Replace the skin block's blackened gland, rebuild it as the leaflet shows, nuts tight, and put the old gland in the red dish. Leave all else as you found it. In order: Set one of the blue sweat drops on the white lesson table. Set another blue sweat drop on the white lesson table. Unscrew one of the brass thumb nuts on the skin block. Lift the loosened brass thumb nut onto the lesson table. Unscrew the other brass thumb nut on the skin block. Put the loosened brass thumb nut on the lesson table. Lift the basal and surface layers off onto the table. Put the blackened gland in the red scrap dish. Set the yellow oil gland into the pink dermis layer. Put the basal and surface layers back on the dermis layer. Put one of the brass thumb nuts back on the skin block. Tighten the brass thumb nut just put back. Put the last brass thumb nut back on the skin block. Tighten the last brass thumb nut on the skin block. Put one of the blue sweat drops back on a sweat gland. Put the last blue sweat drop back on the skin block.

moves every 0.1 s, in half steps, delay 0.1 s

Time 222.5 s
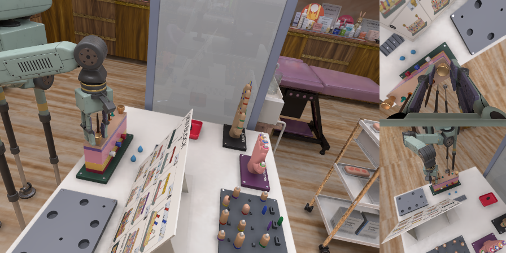C533 R449615403500600500450500413034e364582402

R500498500500380500500e497492502
R500500500500380500500
R499500498500380500500e498496501
R500500500500378500500e498500501
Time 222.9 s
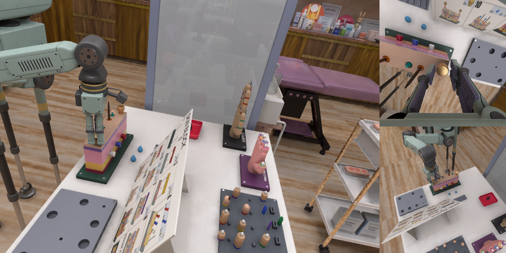C533 R449615403500600500536500407034e363582402

R500498500500382500500e497494502
R500500500500378500500e500500500
R500500500500378500500e500500500
R500500500500380500500e500502500
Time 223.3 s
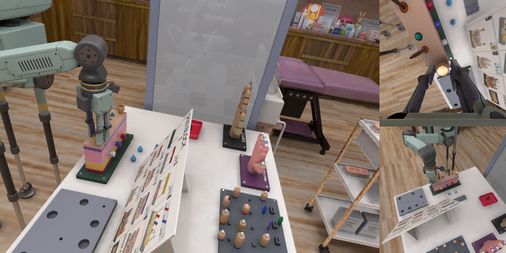C533 R449615403500600500591500459034e363581402

R500498500500380500500e503506498
R500498500500380500500e500498500
R500500500500380500500e500500500
R500502500500380500500e497494502
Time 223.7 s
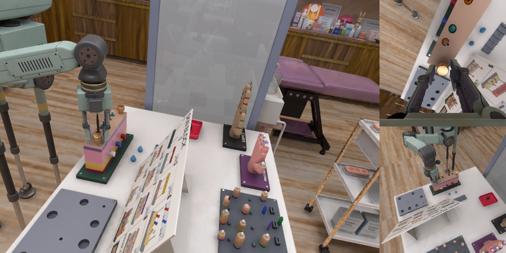C533 R449615403500600500583500555034e364582402

R500502500500380500500
R500500500500388500489
R500500500500428500500
R500500500500472500500
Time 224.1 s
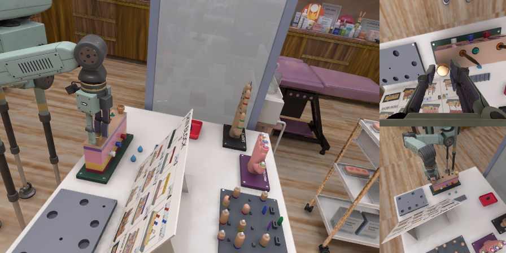C533 R449615403500600500516500599030e365585401

hold
hold
hold
R500500500500532500500e496484505
R500500500500568500500
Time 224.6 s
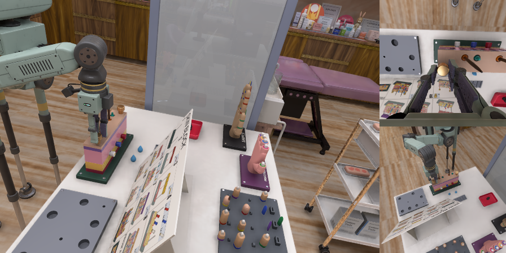C533 R449615403500600500513500599025e364584401

R500500500500594500500
R500500500500604500500
R500500500500610500500
R500500500500612500500
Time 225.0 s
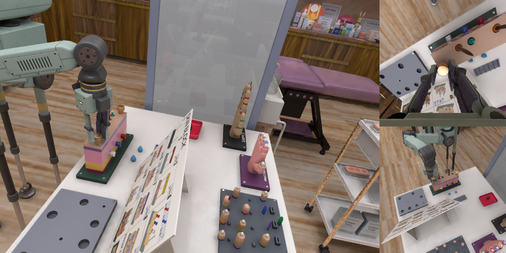C533 R449615403500600500574500568025e362578403

R501500502500612500500e498486507
R500500500500612500500e501496502
R502500499500610500500e503506498
R502500499500612500500e502500499
